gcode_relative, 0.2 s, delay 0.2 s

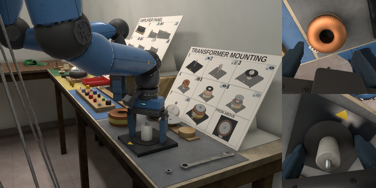R 410 -23 24, 0 0 -100, -57 82 0, 94. L 407 164 114, 0 0 -100, -57 -82 0, 94. Base. Camera 37 -652 350, 47 84 -26, 87 -49 -1

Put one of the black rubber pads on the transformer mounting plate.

T1 G91 G1 X0.3 Y0.0 Z10.9 A0.0 B0.0 C0.0 S93.6
T2 G91 G1 X0.7 Y3.2 Z-2.1 A-0.7 B-0.2 C-3.0 S93.8
